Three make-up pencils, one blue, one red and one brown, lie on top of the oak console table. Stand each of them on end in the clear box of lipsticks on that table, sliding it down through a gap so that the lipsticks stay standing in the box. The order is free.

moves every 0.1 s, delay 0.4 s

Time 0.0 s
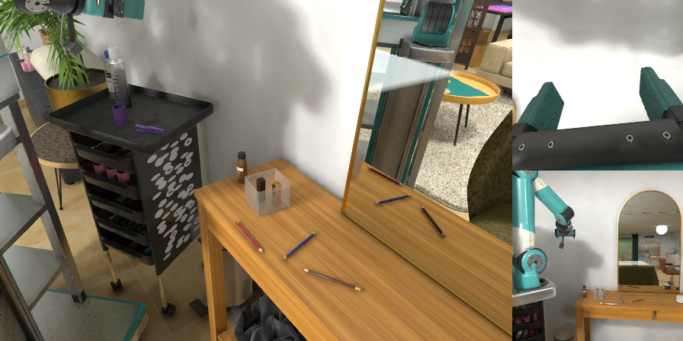C533 R432544468559529576421497562094e349483416

hold
R503508501497499499500
R507520503493498499492
R510532505486496498500
R512540506478492495486
R513543506473489494500
R513543505471488495494
R512541505472488495500
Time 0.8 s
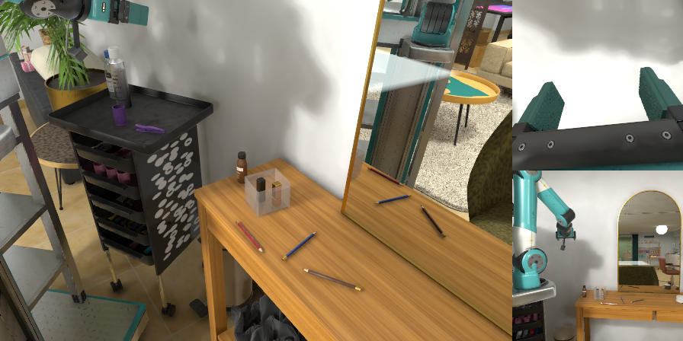C533 R434551469557536574420505559086e355483416

R513542505472487495494
R513542504473486496500
R513542504472485497494
R513541504473484497500
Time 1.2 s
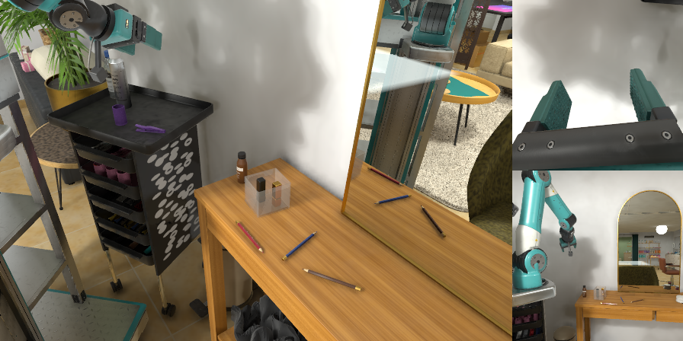C533 R440570472549559564413533537073e367485420

R512541504473483498500
R513541502474483499500
R513541503474482499500
R514541502474482500500
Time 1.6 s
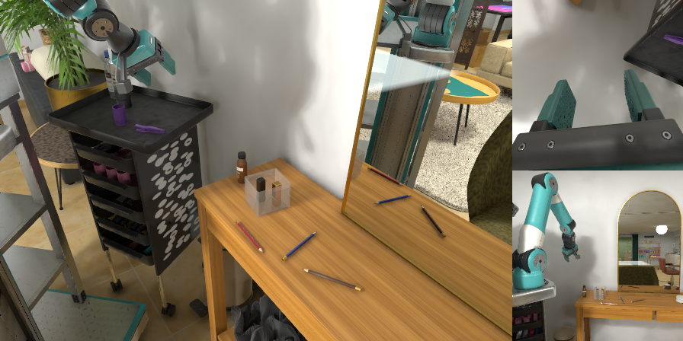C533 R446588474541579546411546500061e380490428

R514541502474481500500
R514541501475482501500
R515541500475481502500
R516540497476482503500
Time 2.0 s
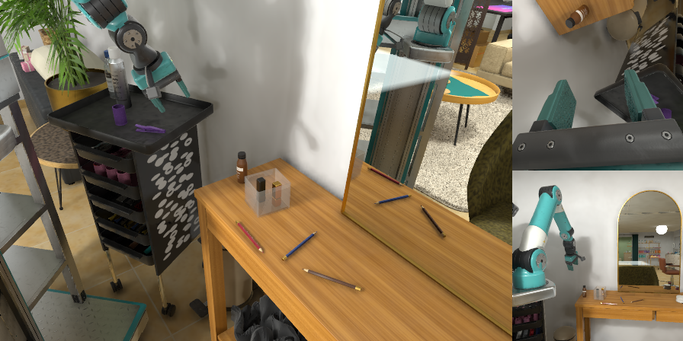C533 R451605475533592522417539460061e393498440

R516539495477483504500
R516534493481486503500
R514525491489492502500
R509515492495496501500
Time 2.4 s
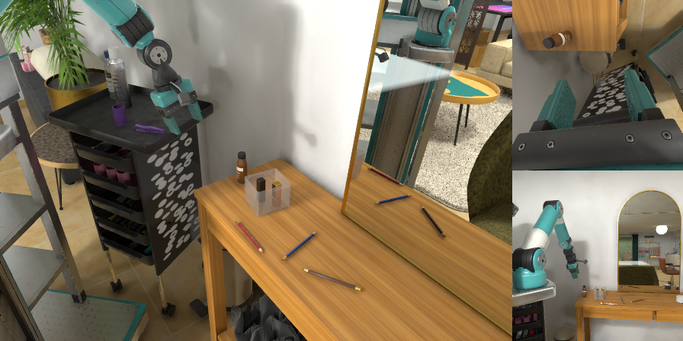C533 R458622475528596496432517429061e403512453

R504506496
hold
hold
R501500499500501499496
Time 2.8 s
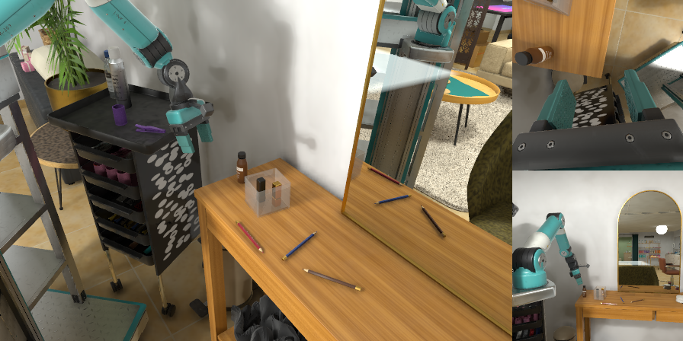C533 R463634472526595482442500418061e410524459

R507504492500503499500
R515509482500505499488
R524515471501510498500
R530520463501514497488
R533522460501516496500
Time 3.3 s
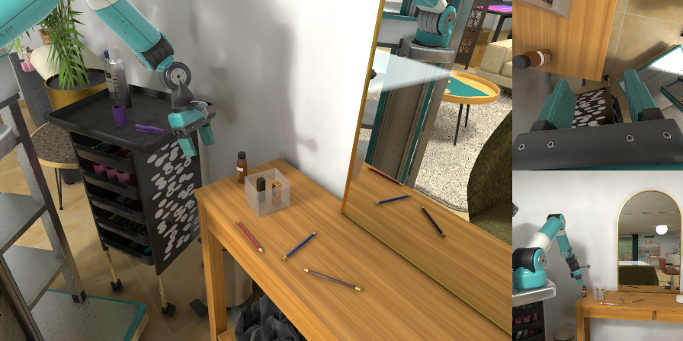C533 R464634471527595481442500419057e411525459

R533522461501516495496
R532525462501516495500
R527525468500514496500
R520523476500511497500
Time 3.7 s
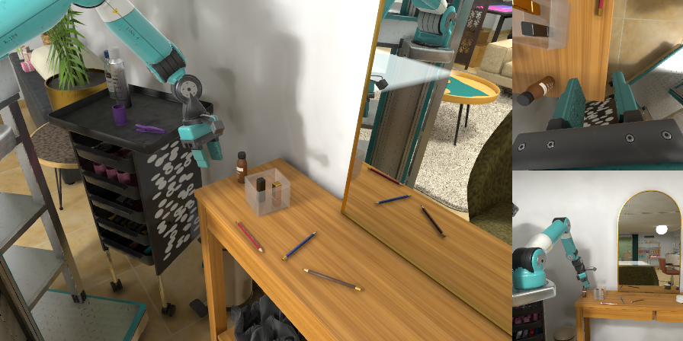C533 R475641458526594478430503429034e420533452

R511518486500506498500
R505511494
hold
R500500501500500500500
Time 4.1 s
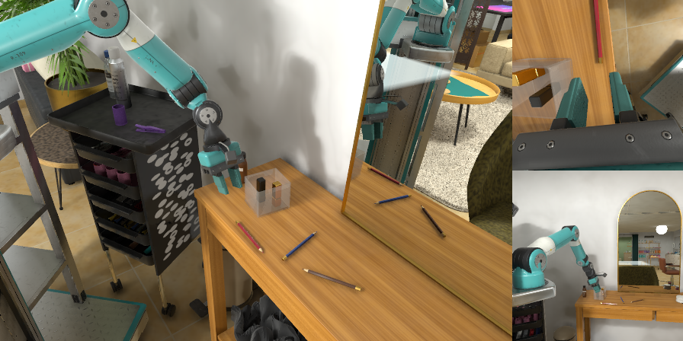C533 R487652444526593473416508446030e428546446

hold
hold
R500511499
R501523497
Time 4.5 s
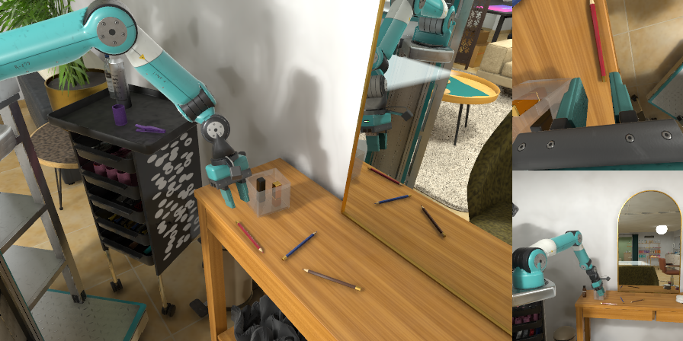C533 R489655441526592472414509449030e429549445

R503532495501500501500
R504531494
R504526495
R503518497
R502509498
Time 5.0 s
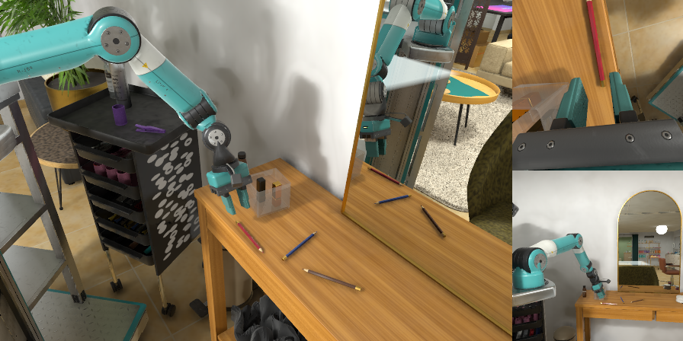C533 R490664440526593473414509449030e431556445

R500503499
hold
R500500501500500500470
hold
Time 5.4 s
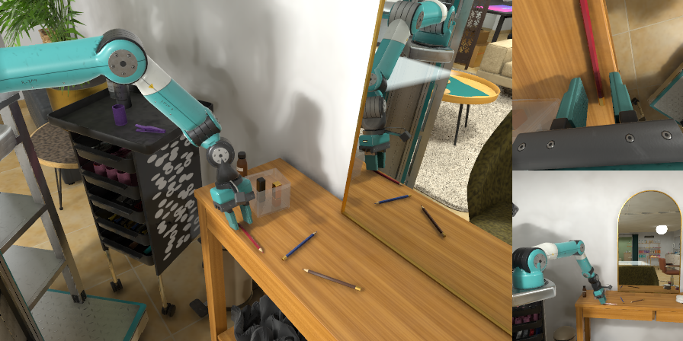C533 R491672438525593473414508449030e433564444

hold
hold
hold
hold
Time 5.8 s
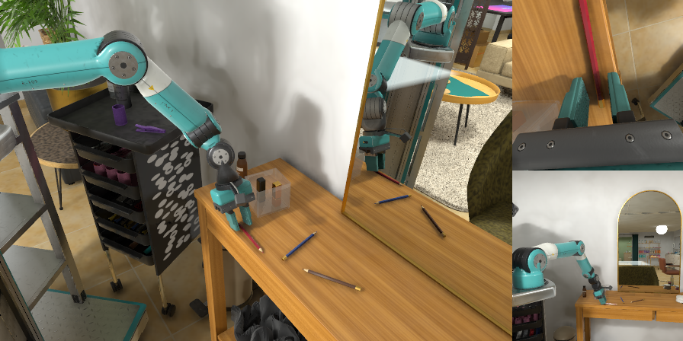C533 R492672439525593473414509449008e433564444

R499490502
R498479505501500500500
R500467511507503500500
R502461515514507501500
R506456518522511502500
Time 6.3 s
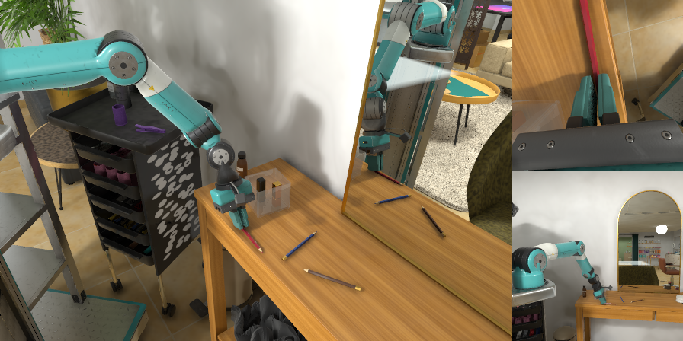C533 R491672439525593473414508449007e432563444

R509457521528514503500
R511459522530515503500
R513458523530515503500
R515458523530514502500
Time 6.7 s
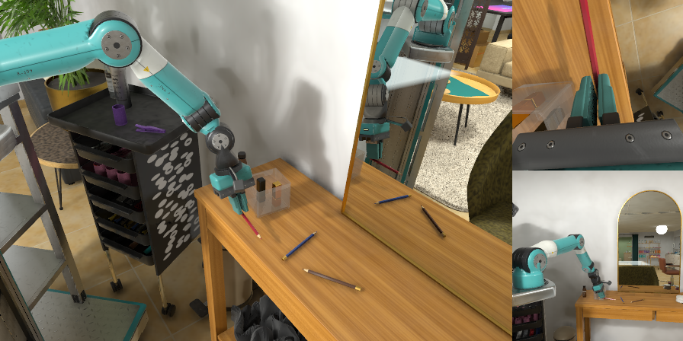C533 R492657444523596484411515457007e431548440

R516458523531514502500
R517458524531515502500
R519459525531514503500
R521460526531514502500
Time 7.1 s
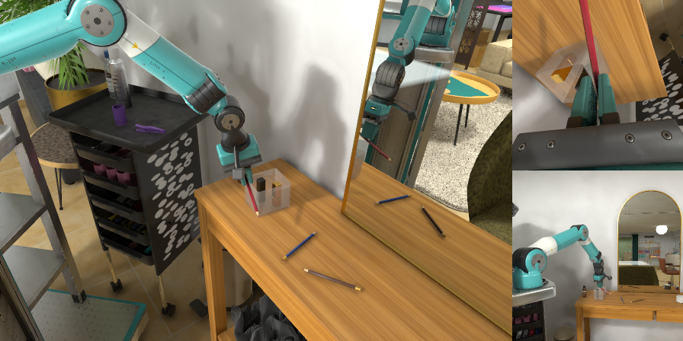C533 R496640453520596520404523484007e430539429

R523464526531515502500
R523477528530515502500
R523494526528513502500
R516510518521510501500
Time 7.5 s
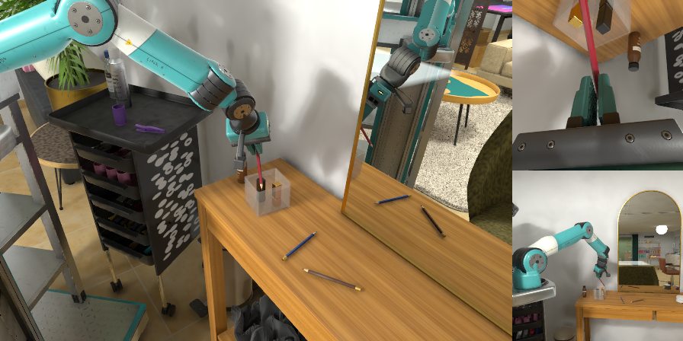C533 R503623464524580555403519514007e432540421

R507519508513506501500
R502514502506503500500
R501506500
R500500500
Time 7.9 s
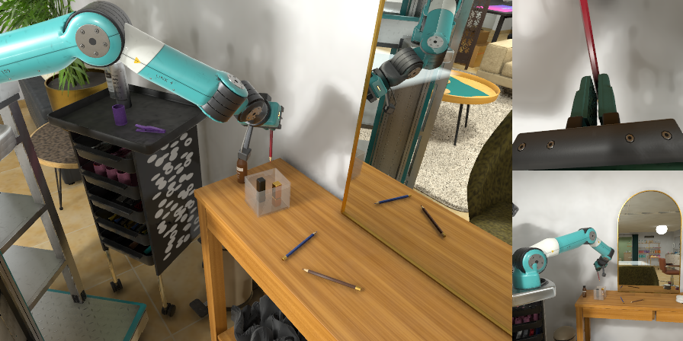C533 R512615475535555576408505538007e435552420

hold
R500501500
R500508500
R500517500
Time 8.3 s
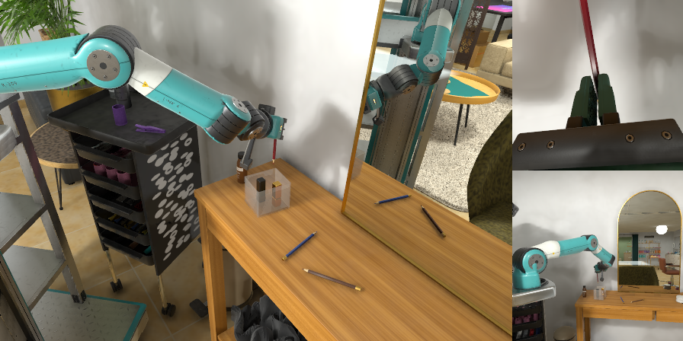C533 R513620476538549579409502542007e436556419

R500528500501500500500
R500536500501501500500
R500538500
R500537500
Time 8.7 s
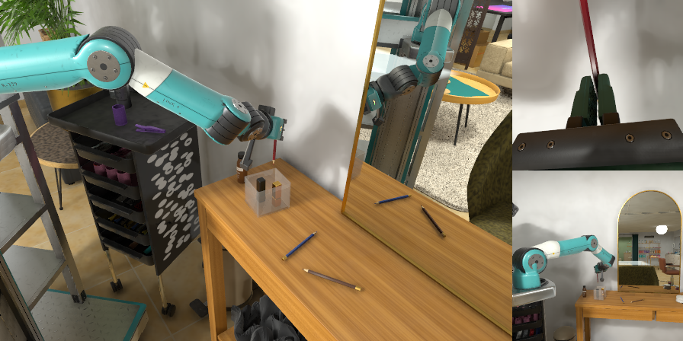C533 R513622476538549579409502542007e436559419

R500530500
R500523499
R500514500
R500511500500500500521
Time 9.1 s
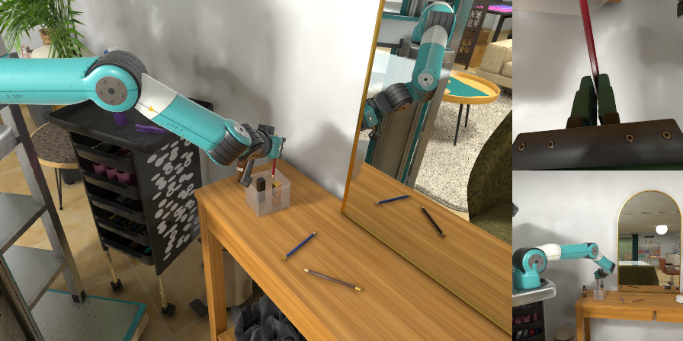C533 R513637476538548579410501543007e437573419

R500506500
hold
hold
hold
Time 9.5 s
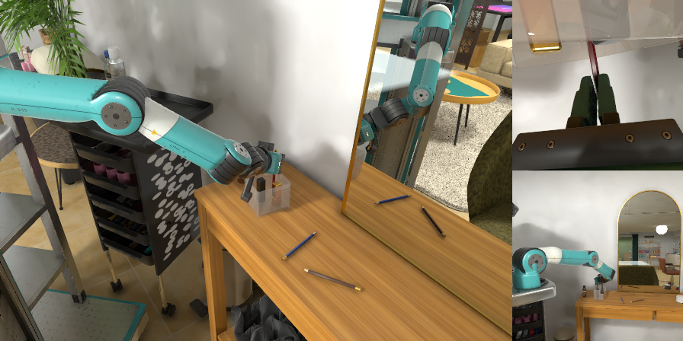C533 R513646475538548579410501543007e437581419

hold
R496495493
R493490485499499500500
R492486475493495497500
R492487469487491494500
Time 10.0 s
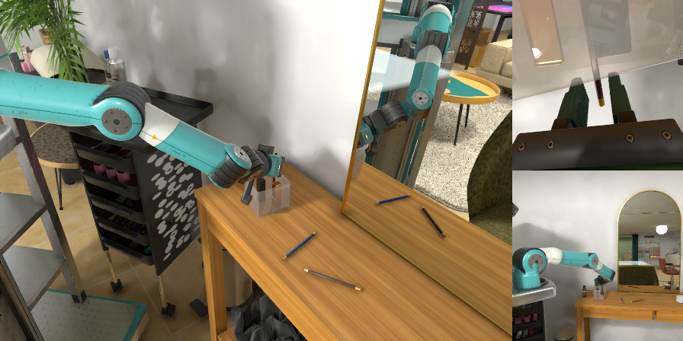C533 R513647475538548579410501543028e437582419

R494490466481487491500
R496496467477484489500
R499499468475483489500
R501501467475483489500
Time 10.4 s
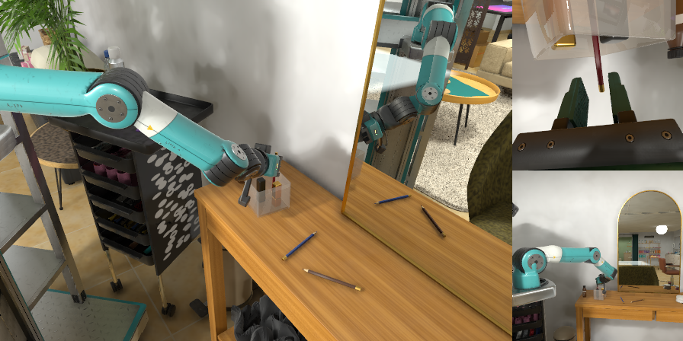C533 R510642466536554577407509536028e437570414

R502503468475483489500
R503504467475483488500
R505505467475482488500
R506506467475482489500
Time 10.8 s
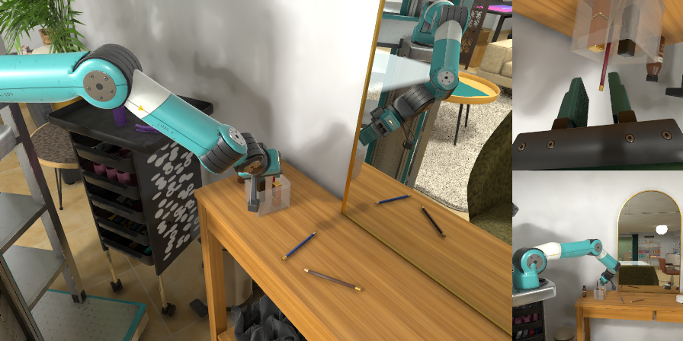C533 R510641452529572562406533506028e437560411

R507507467474483488500
R507506468475483488500
R508507469475483488500
R508507468475483488503
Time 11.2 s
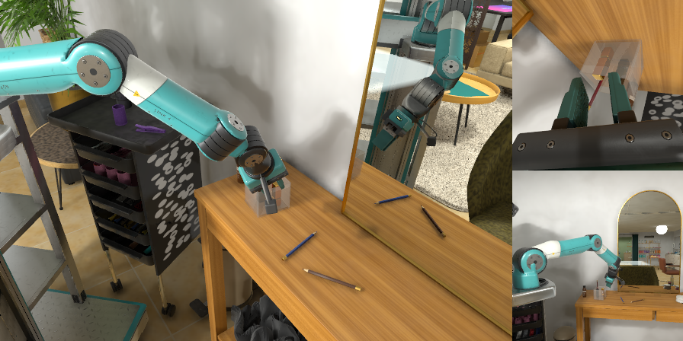C533 R512643438530586542416544469028e436555411

R509507468474483488500
R510508468474483488500
R510509470475483488500
R510509470476483488500
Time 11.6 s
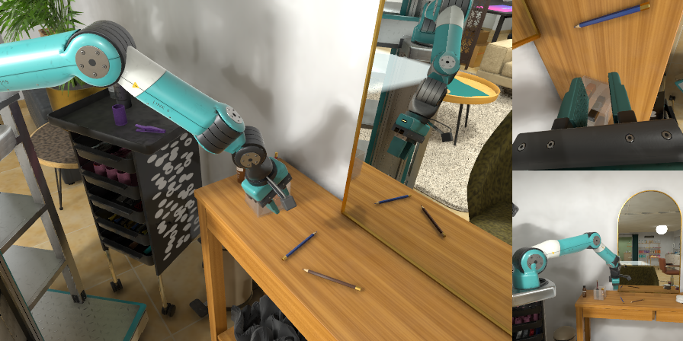C533 R515646425538591518436540435031e435552413

R511510472476484488500
R512512475477485489500
R512513482483489492500
R511514487489493494500
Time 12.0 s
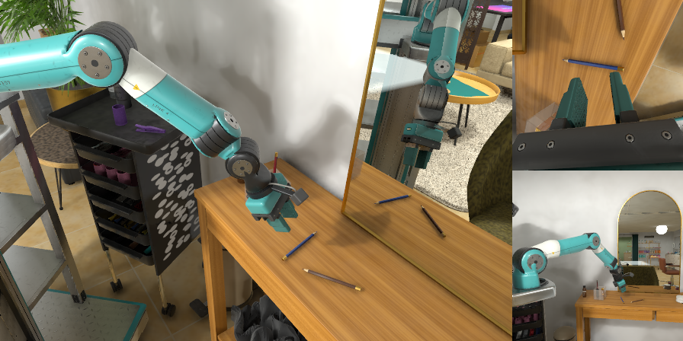C533 R519650411552585498461522410031e436554414

R507509493495496497500
R502503498
hold
hold
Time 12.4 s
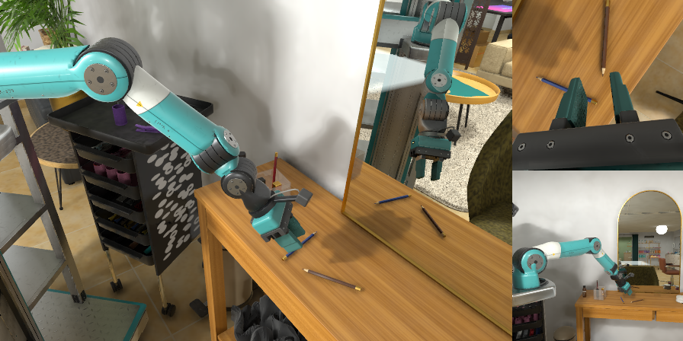C533 R524655403564576487479501402031e437562413

R506510500500504500500
R513521499500507500500
R516531498500508500500
R516529497500507500500
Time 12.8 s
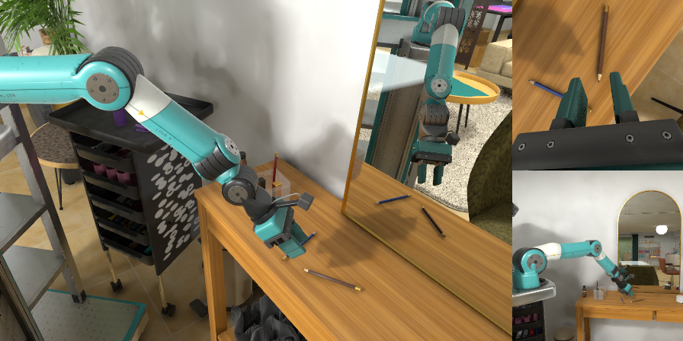C533 R525656402565575487480500402031e437564413

R513525497500505500500
R509517497
hold
R501503499
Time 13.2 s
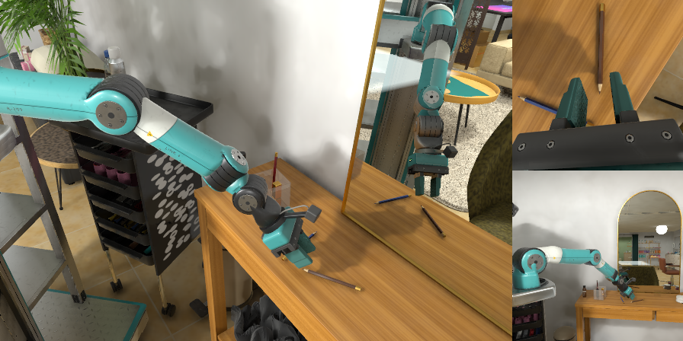C533 R531667401562576480470500405031e436584415

hold
R500501500500500500469
hold
hold
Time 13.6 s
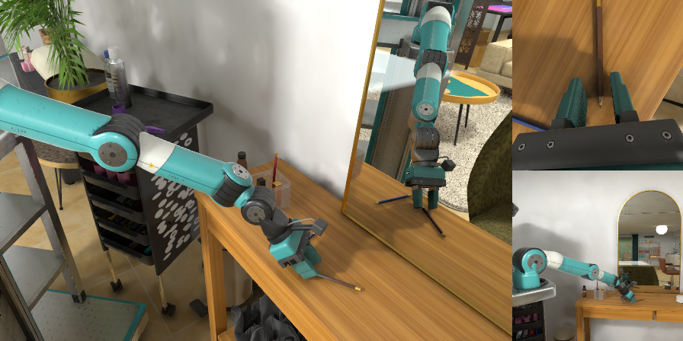C533 R533671401562575479468500405031e433597416

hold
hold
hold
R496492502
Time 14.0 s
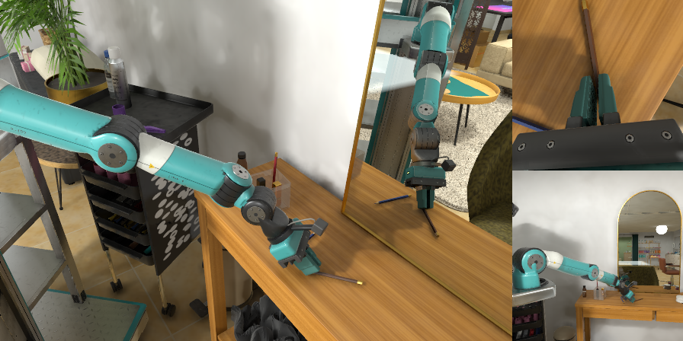C533 R533671401562575479468500405007e433598416

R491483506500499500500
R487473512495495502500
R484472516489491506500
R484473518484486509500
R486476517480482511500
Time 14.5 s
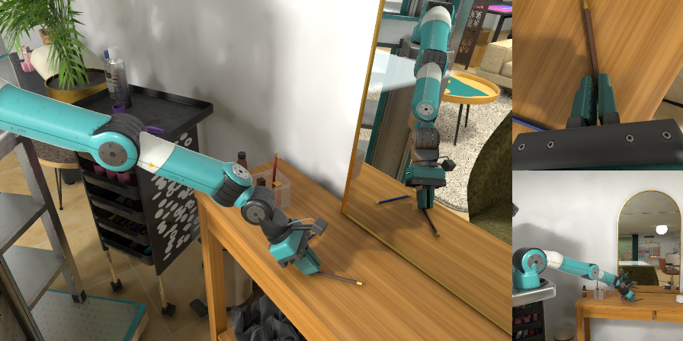C533 R532669401563575479469500405007e436587416

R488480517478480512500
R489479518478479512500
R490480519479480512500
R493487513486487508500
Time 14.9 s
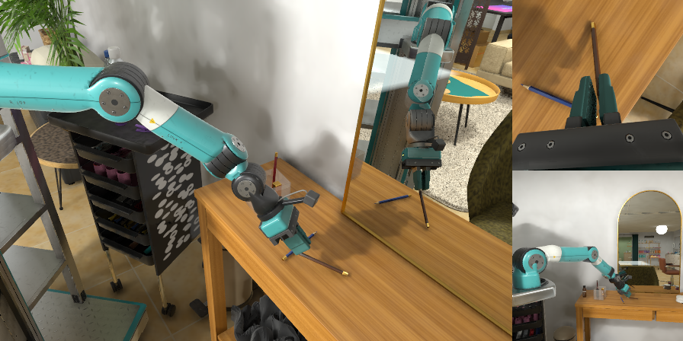C533 R526658408560577476485481403008e437568422

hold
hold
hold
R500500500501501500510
